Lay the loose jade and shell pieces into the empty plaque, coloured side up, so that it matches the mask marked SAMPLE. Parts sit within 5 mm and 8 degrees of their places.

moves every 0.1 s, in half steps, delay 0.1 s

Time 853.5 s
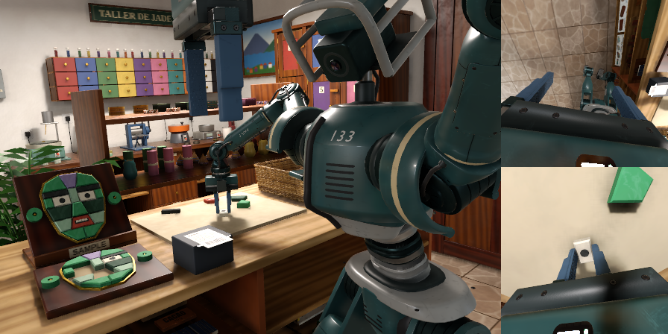C511 R471604586500600499600500507028e534509574 L489507356500600500464500593110e558479340

R500470497e513496498
R493458489500494500500e513496498
R484454479500486500500
R473460464500474500500
R463472450500466500500
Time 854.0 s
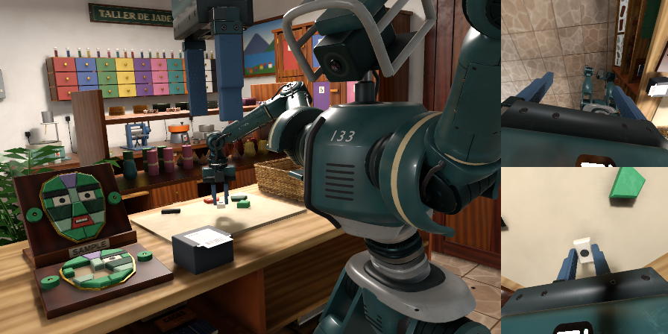C511 R469595583500600499599500515028e537507573 L489507356500600500464500593110e558479340

R454484437498462499500
R448492429498462499500
R446498425500462500500
R446500425500462500500e451534508
R445500426500462500500
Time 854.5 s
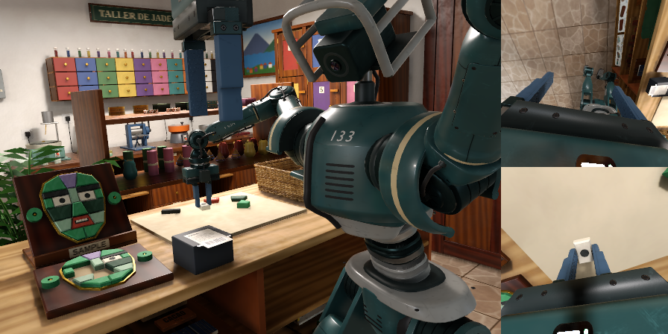C511 R457591567501600499589500546028e527510574 L489507356500600500464500593110e558479340

R445500426499462502500
R446502428500462500500
R446500428500462500500
R445500426499462502500
R445500426499462502500
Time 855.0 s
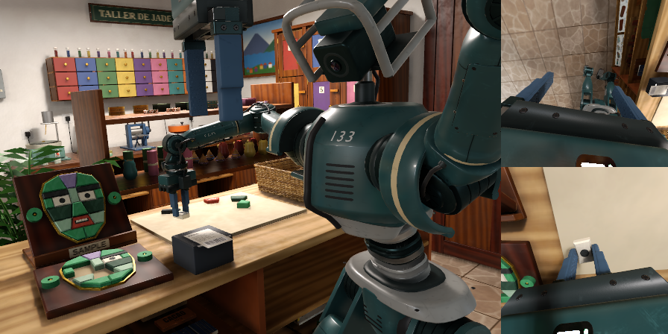C511 R442591546501600499566500575028e510523574 L489507356500600500464500593110e558479340

R446502425502462501500
R446502428502462501500
R445500426500462500500
R445500426500462500500e429552450
R445500426499462502500e433540446
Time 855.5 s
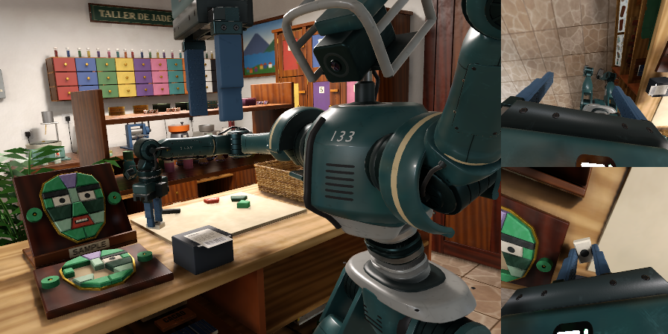C511 R427591526501600500534500594028e490541566 L489507357500600500464500593110e558479340

R446500425499462502500e436534440
R446502425500462500500e435526434
R446502428502464501500e441520431
R446500428500464503500
R446500425499462502500
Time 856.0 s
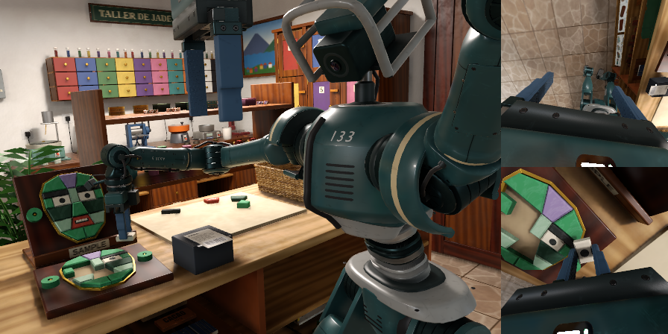C511 R410591503500600500494500600028e472550549 L489507356500600500464500593110e558479340

R446502425499462502500
R446506428499462502500
R452512436499462502500
R459516447502462501500
R470520461502466501500
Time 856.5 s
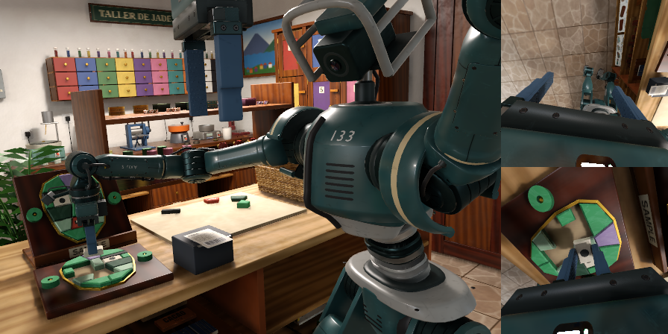C511 R396593483500600500458501591028e459550526 L489507356500600500464500593110e558479340

R481520476499472502500
R491514489499484502500
hold
hold
R500500500
hold
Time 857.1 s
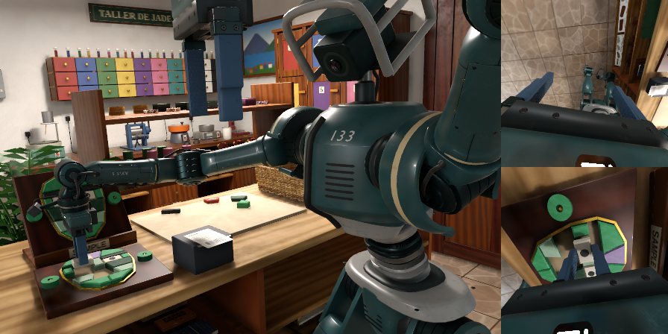C511 R393596479499600500444500583028e457550518 L489507356500600500464500593110e558479340

R500506500
R500510500
R500514500
R500514500
R500512500
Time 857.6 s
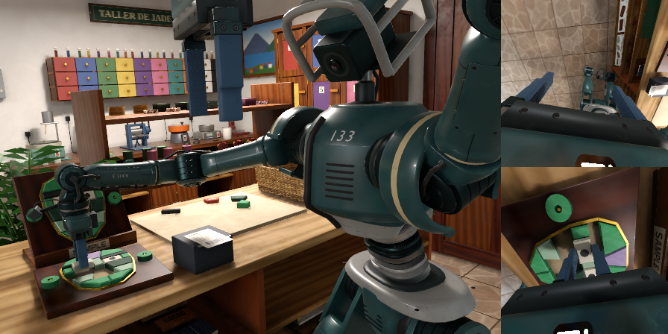C511 R393598478500600500444500583028e457551518 L489507356500600500464500593110e558479340

R500512500
R500510500
R500508500
hold
hold
R500502500500500500510
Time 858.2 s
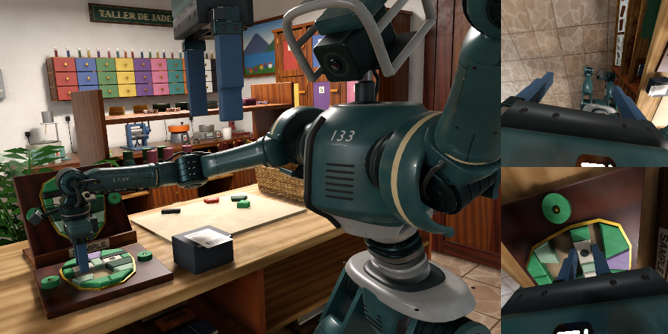C511 R393601478500600500444500583028e457552518 L490507356500600500464500593110e558479340

R500502500500500500506
hold
hold
R500492500
R499478502
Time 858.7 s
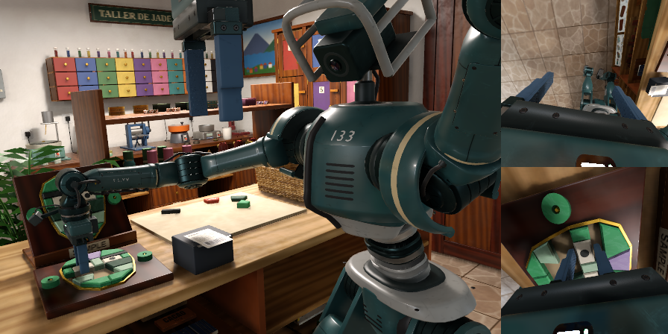C511 R393601478500600500444500583034e457552518 L489507356500600500464500593110e558479340

R500458506
R504440514500502500500
R506424526500506500495
R510414540500508500500
R514414557500510500500
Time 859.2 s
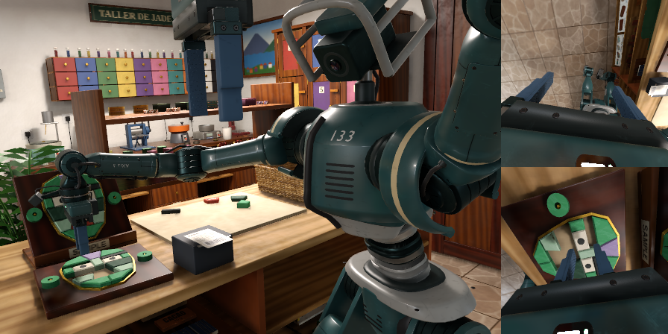C511 R393588482499600500446500584031e457547521 L489507356500600500464500593110e558479340

R517420570498510499500
R519430579500510497500e522456558
R523442588501512498500e528454566
R525454595500512500500e532466567
R526464599500510500500e538476564 Le500502503
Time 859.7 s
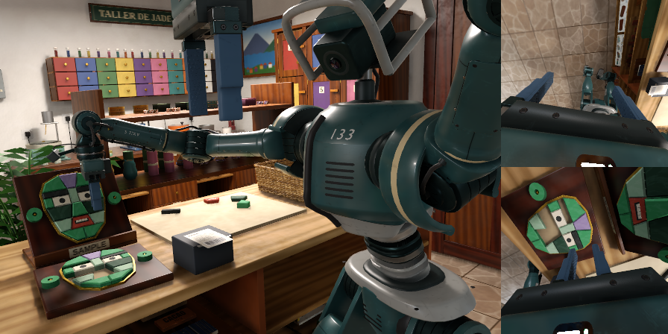C511 R398567502499600500454500589029e462536536 L489507356500600500464500593110e558478340

R526474601500510500500e539482559
R527486604500510497500
R527494604500510497500
R525498606500512500500
R527500607500512500500
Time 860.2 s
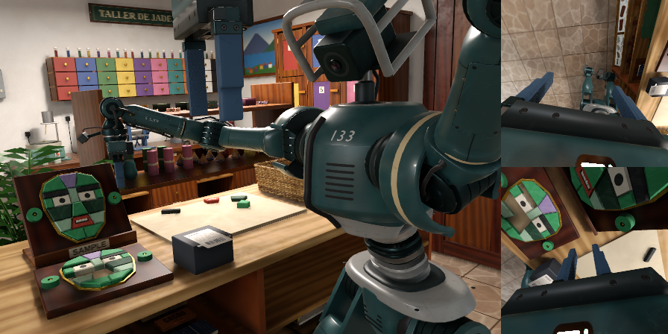C511 R406561530500600499463501593029e473532552 L489507356500600500464500593110e558478340

R527500607500510500500
R527498604500510500500
R527498604502510501500
R527500607503512500500
R527502607501512498500
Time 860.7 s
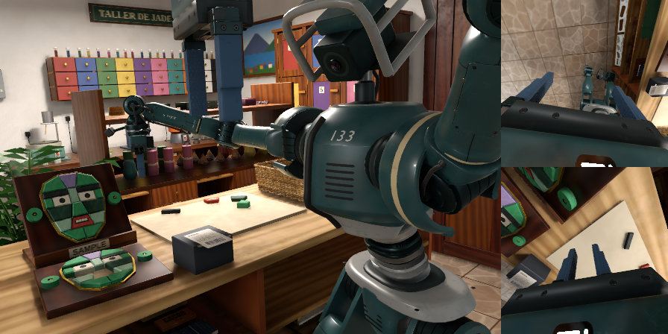C511 R413561559499600499473501596029e484532562 L489507356500600500464500593110e558478340

R525510603500510500500
R525528597500510500500
R524550589501510498500
R520570575503510500500
R515586560502512501500
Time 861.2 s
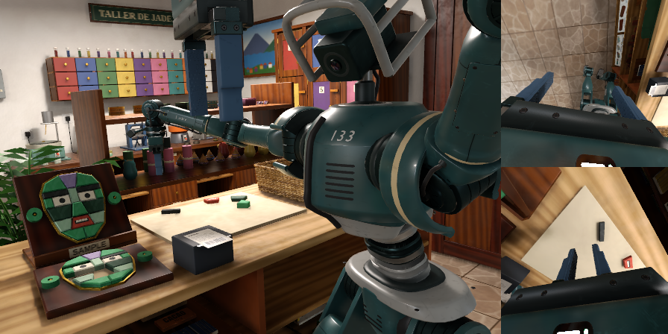C511 R420567587500600499483501599029e489532566 L490507356500600500464500593110e558478340

R511594546502512501500
R507592532500510500500
R504582520500510500500
R502566510502510501500
R500546503502508501500
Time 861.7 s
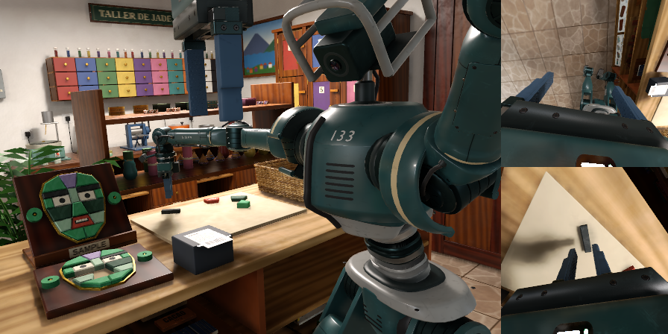C511 R422592599500600499494501600029e490536567 L489507356500600500464500593110e558478340

R500528500
hold
hold
hold
hold
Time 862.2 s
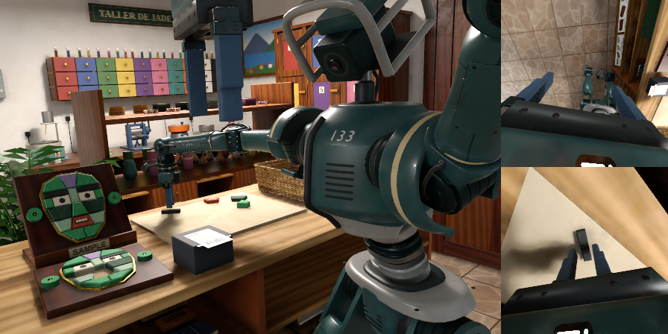C511 R422599599500600499497501600029e490538566 L489507356500600500464500593110e558478340

R500510500
R500520500
R498520499
R500512500
R500506500
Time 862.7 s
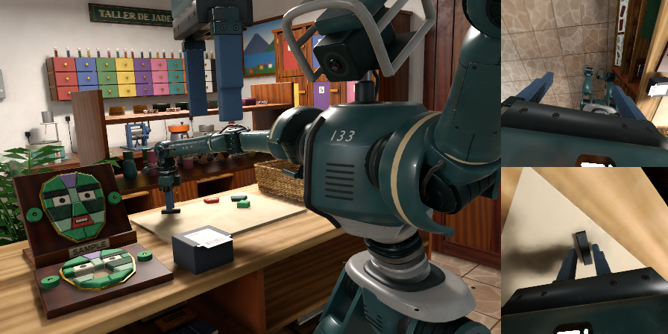C511 R422603599500600499497501600029e489539566 L489507356500600500464500593110e558478340

hold
hold
R500500500500500500471
hold
hold
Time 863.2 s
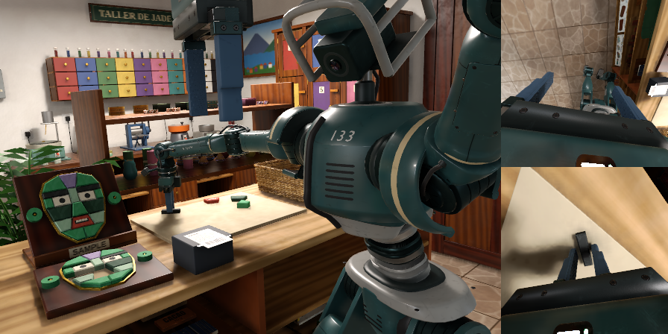C511 R422603599500600499497501600022e489539566 L489507356500600500464500593110e558478340

hold
hold
hold
R500488500
R500470500
R500448497
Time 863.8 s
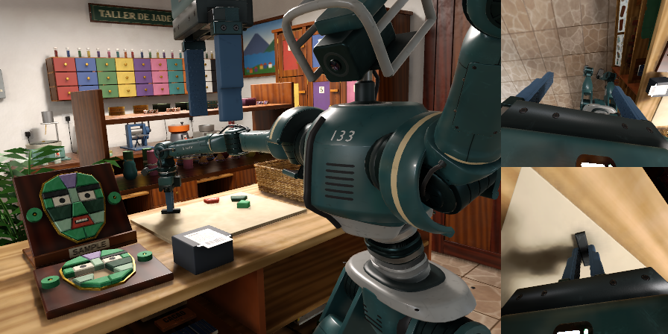C511 R422603599500600499497501600016e490539566 L489507356500600500464500593110e558478340

R499430492500496500500
R497414482500492500500
R495402472500490500500
R495402459498490499500
R492408448498490499500
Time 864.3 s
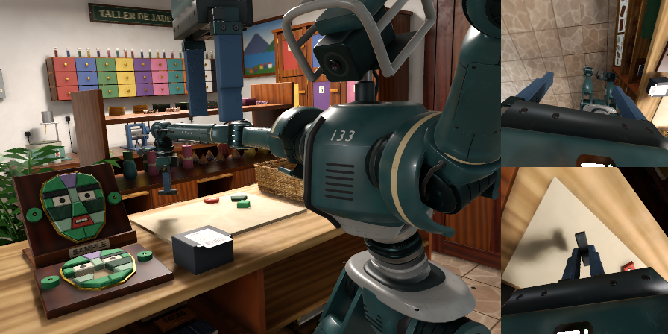C511 R422581595499600500492500600016e492534568 L489507357500600500464500593110e558478340

R488422434500490500500
R485436419500490500500
R481460408498488499500
R476482398498488499500
R472496394500490500500
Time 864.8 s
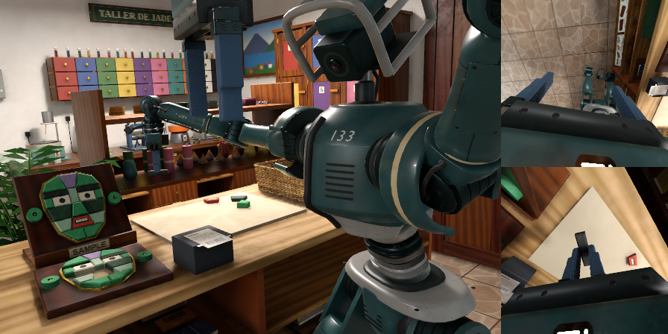C511 R419562576499600499482500598016e489532566 L490507356500600500464500593110e558478340

R470500396500490500500e471500478
R469500397498488499500e464496474 Le501498498
R466502398498488499500
R464500398499490502500
R464500398499490502500
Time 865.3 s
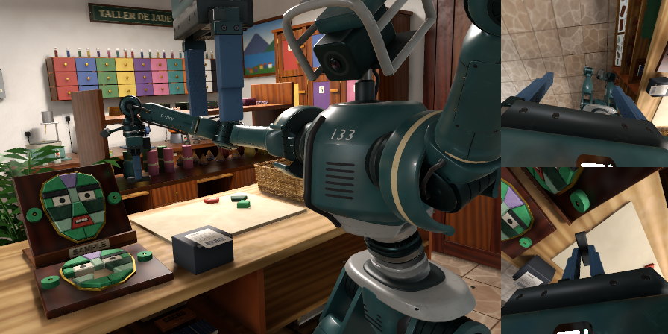C511 R410561547500600500472500596016e480532559 L490507356500600500464500593110e558478340

R464502398500490500500
R462504399500490500500
R461510401500490500500
R462518402500488500500
R463528405499488502500
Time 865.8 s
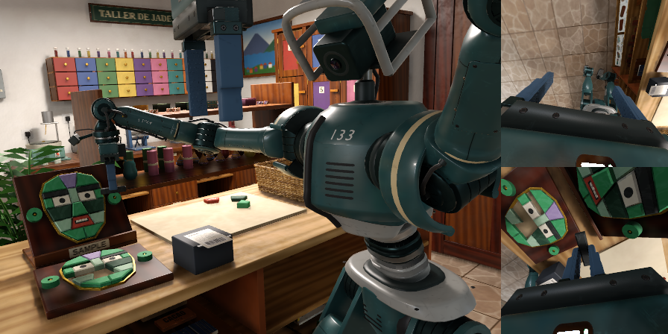C511 R401562522500600500464500593016e466533544 L489507356500600500464500593110e558478340

R464536406499490502500
R466548410500490500500
R469558416502488501500
R474570425500488503500
R479580438499490502500
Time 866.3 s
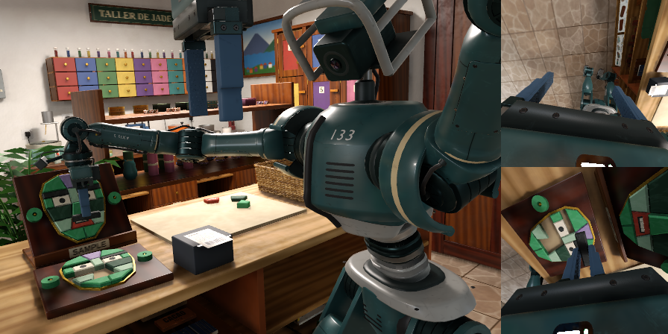C511 R391574493500600500453500588016e457536525 L489507356500600500464500593110e558478340

R485580456500490500500
R492570472500490500500
R496552486499492502500
R498536496499494502500
R500518500
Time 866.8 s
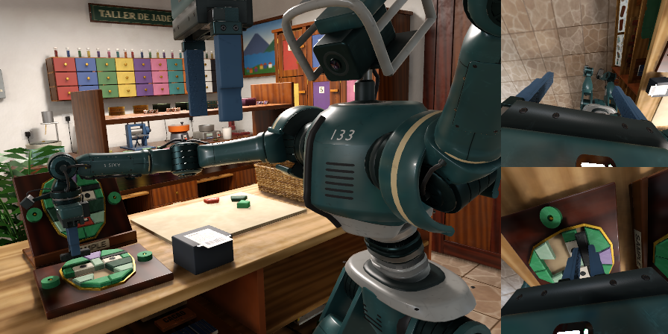C511 R387593482500600500445500583016e455543515 L489507356500600500464500593110e558478340

R500506500
hold
hold
R500504500
R500508500
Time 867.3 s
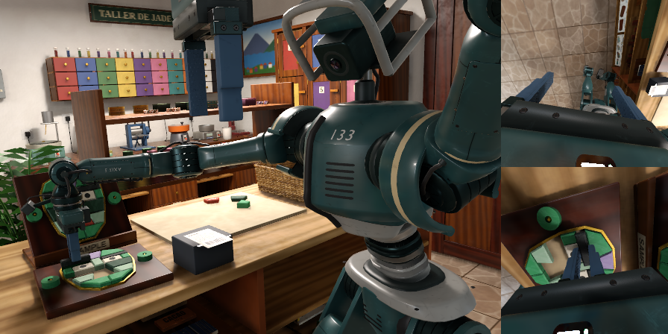C511 R387596482499600499444500583016e455544515 L489507356500600500464500593110e558478340

R500510500
R500510500
R500510500
R500510500
hold
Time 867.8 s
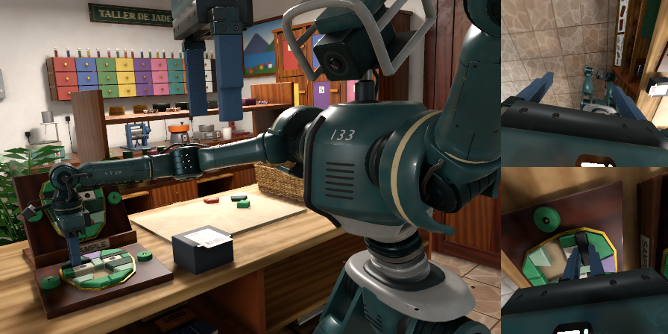C511 R387598482500600499444500583016e455545515 L489507356500600500464500593110e558478340

hold
hold
R500500500500500500510
R500500500500500500506
hold
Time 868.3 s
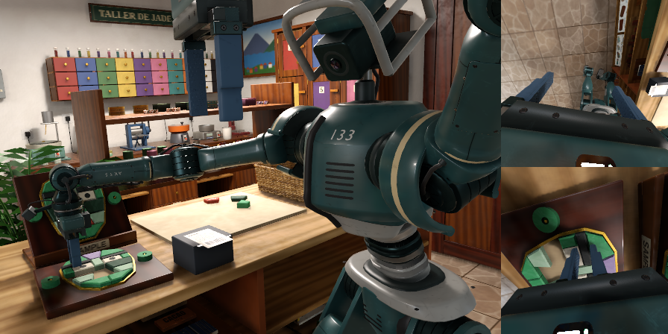C511 R387599482500600499444500583025e455546515 L489507356500600500464500593110e558478340

hold
R500494500
R500482500
R511470515500504500500
R529464543500510500500
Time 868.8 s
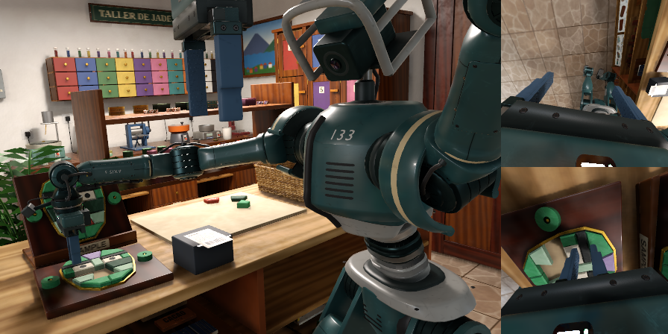C511 R387596482500600500444500583022e455545515 L489507356500600500464500593110e558478340

R545464570500518500540
R555468584501530498540
R558474589501538498540
R560480590498538499537
R561486592498538499500
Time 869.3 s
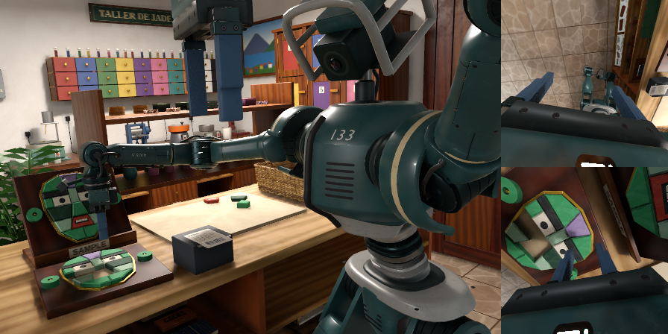C511 R401588503499600500467499594046e464544539 L489507356500600500464500593110e558478340

R563492593500540497500
R563494593500540497500
R563496593501538498500
R563498593500538500500
R560500593500538500500
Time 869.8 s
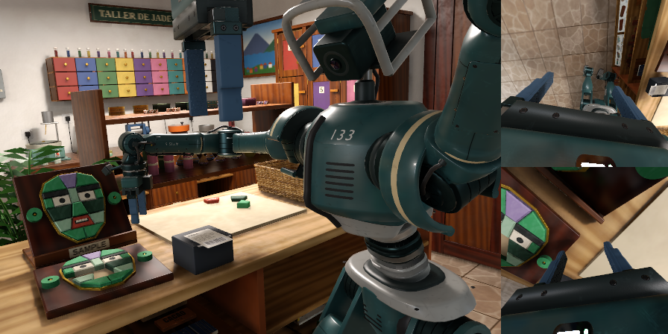C511 R418586529500600500503500600070e483540561 L489507356500600500464500593110e558478340

R560500593498538499500
R561500592500538497500
R561498592501538498500e578466532
R560498590500538500500e579468525
R561500592500538500500e578470519
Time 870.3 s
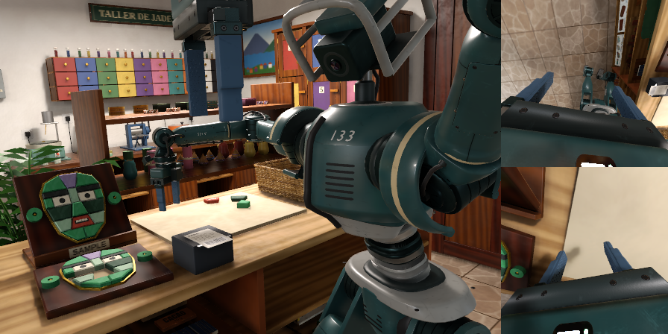C511 R433586552500600500536500593070e505530574 L489507356500600500464500593110e558478340

R561500592500538500500
R561500592501538498500
R561500592501538498500
R561498592500538500500
R560498593500538500500
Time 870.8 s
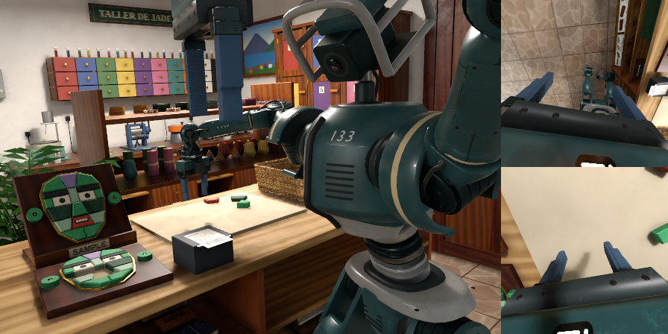C511 R451586580500600499570500572070e524521577 L489507356500600500464500593110e558478340

R560502593500538500500e540494500
R560504590500538500500
R560508590500538500500
R560512590501538498500
R560518590501538498500
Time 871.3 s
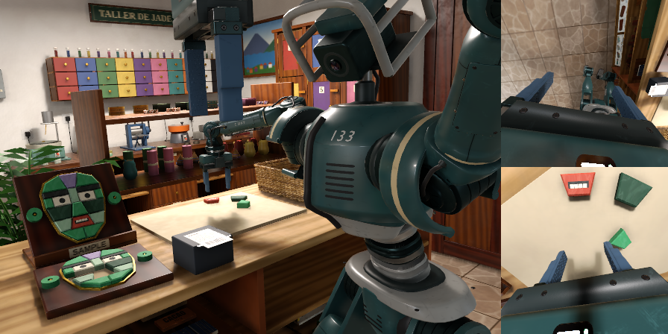C511 R468588606500600499591501541070e535519576 L489507356500600500464500593110e558478340

R558524589500538500500
R553528579500538500500e497518503
R544534566501538498500e490526505
R529536546503536500500
R515534526502534501500
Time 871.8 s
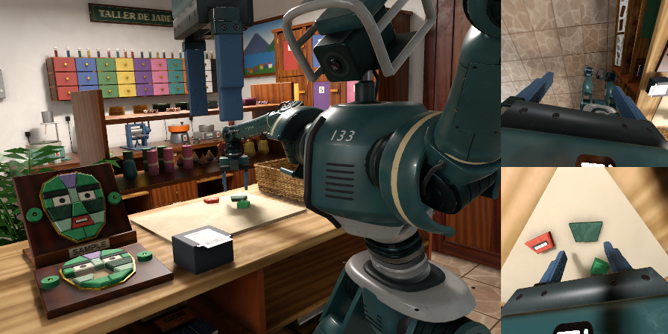C511 R482596627500600498600500506070e535522577 L489507357500600500464500593110e558478340

R508524512500526500500
R502510504
hold
hold
hold
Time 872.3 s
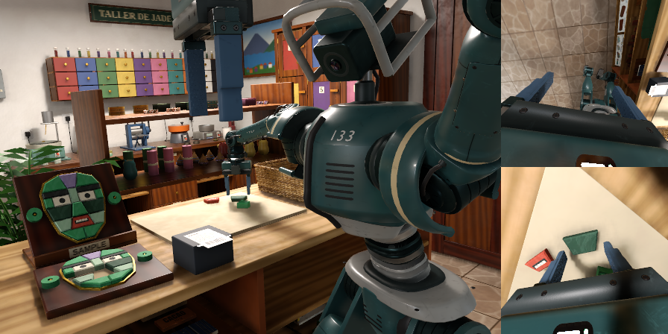C511 R483600629500600498600500491070e533524577 L489507356500600500464500593110e558478340

R497504500
R494510500
R496514499
R498516499
R500516500
R500512500
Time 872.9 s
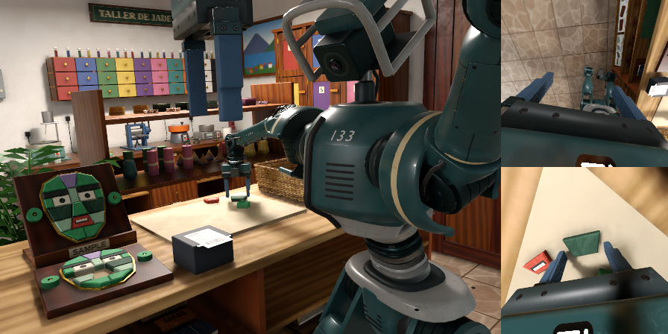C511 R482603629500600498600500491070e532525578 L489507356500600500464500593110e558478340

R500506500
R500502500
hold
R500500500500500500460
R500500500500500500460
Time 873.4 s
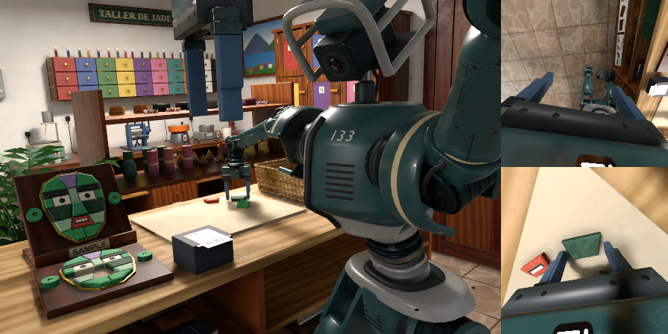C511 R482604629500600498600500491070e532526578 L489507356500600500464500593110e558478340

R500500500500500500460
R500500500500500500460
R500500500500500500490
R500500500500500500490
R500500500500500500490
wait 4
R500486500
R498468499
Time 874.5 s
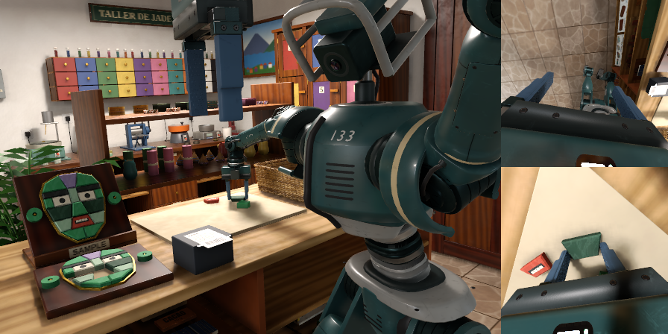C511 R482604629500600498600500491057e532526578 L489507356500600500464500593110e558478340

R495456488500498500500
R486454473500496500500
R475460452500494500500
R462470433500490500500e521482494
R454482419500488500500
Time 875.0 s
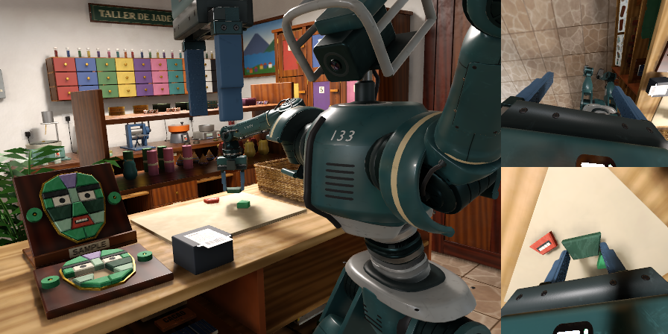C511 R478593621500600499600500495057e535520577 L489507357500600500464500593110e558478340

R450490407500488500500
R450496405500488500500
R447500405499490502500
R446500404497490500500e477502502
R448500403498488499500e473510504
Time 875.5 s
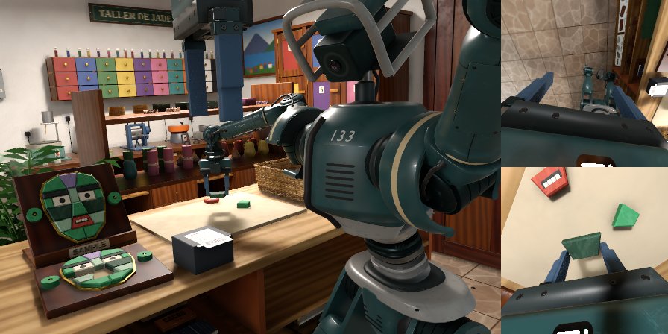C511 R465591596500600499600500506057e535516576 L489507356500600500464500593110e558478340

R448500403500488500500e466510503
R448500403500488500500e459512502
R448500403500488500500e452516501
R449500406499490502500e448522500
R447502405499490502500e442528498
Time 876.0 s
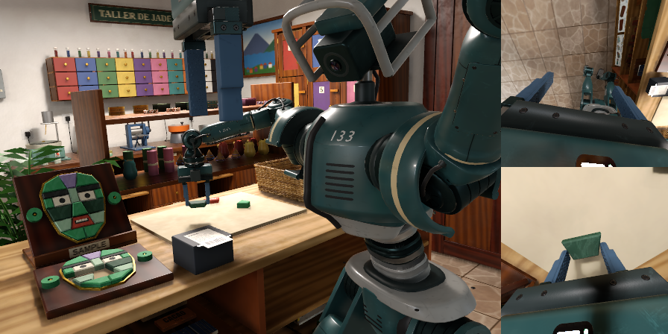C511 R450591569500600500599500517057e525520577 L489507356500600500464500593110e558478340

R447500405499488502500e433530493
R450500405500488500500e433536490
R448500403500490500500
R447500402500488500500
R449502406500488500500
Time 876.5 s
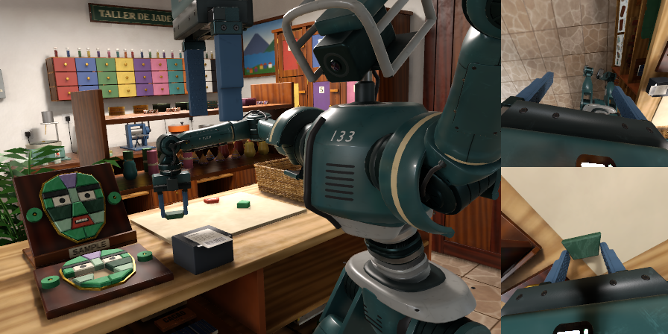C511 R436591542500600500596500527057e507529574 L489507356500600500464500593110e558478340

R449500406499490502500
R448500403499490502500
R448500403500488500500
R448500403500488500500
R450500405500488500500e427522432
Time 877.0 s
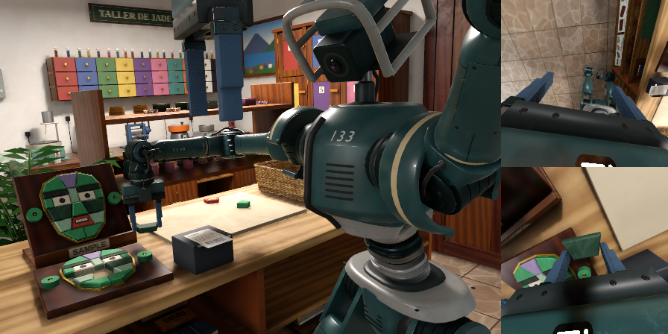C511 R422591515500600500593500538057e484541562 L489507356500600500464500593110e558478340

R448500403500488500500
R447500405499488502500
R449502406499490502500
R447502405500490503500
R449504406502488501500
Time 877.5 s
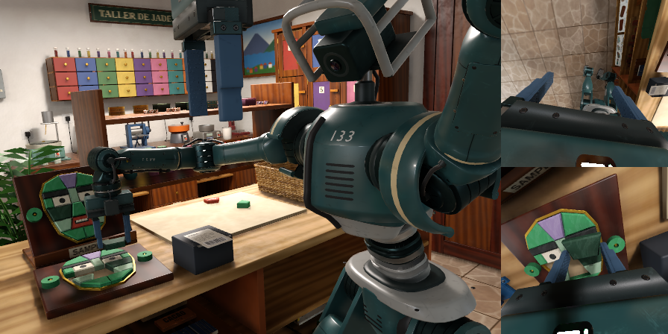C511 R409591492501600499588500547057e466546541 L489507356500600500464500593110e558478340

R455510417500488500500
R463516432499490502500
R472520450499492502500
R480522468500494503500
R490514484
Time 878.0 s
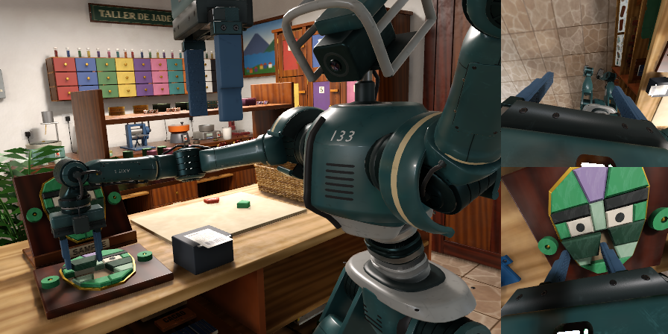C511 R397595470501600500583500556057e456547518 L489507356500600500464500593110e558478340

R498504496500498500500
hold
hold
R500504500
R500510500
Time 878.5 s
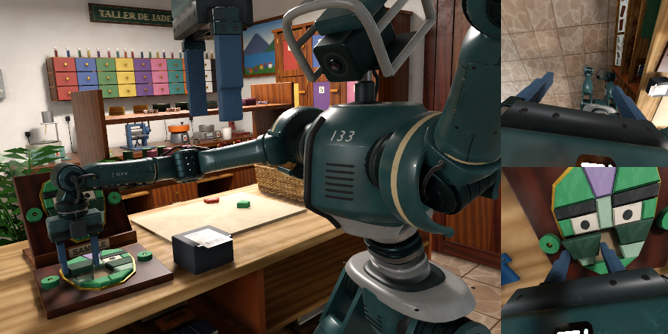C511 R396596468500600500582500557057e456547515 L489507356500600500464500593110e558478340

R500514500
R500514500
R500512500
R500510500
R500508500
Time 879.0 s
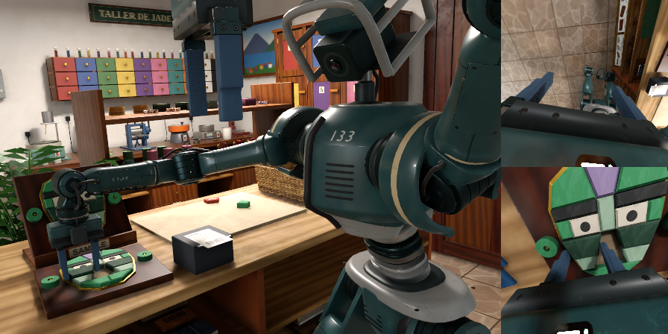C511 R396600468500600500582500557057e456549515 L489507356500600500464500593110e558478340

R500506500
R500504500
hold
hold
R500500500500500500510
R500500500500500500506
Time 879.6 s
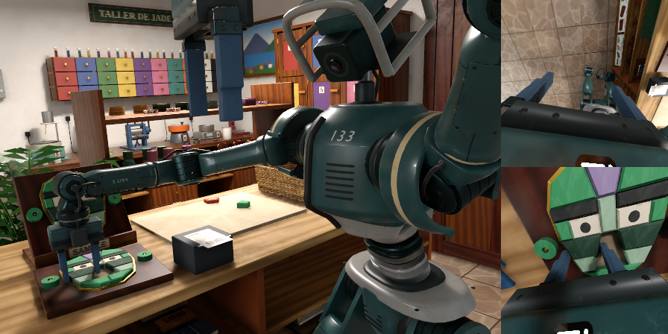C511 R396601468500600500582500557057e456549515 L489507356500600500464500593110e558478340

hold
hold
R502494501
R500482500
R505468515500504500500
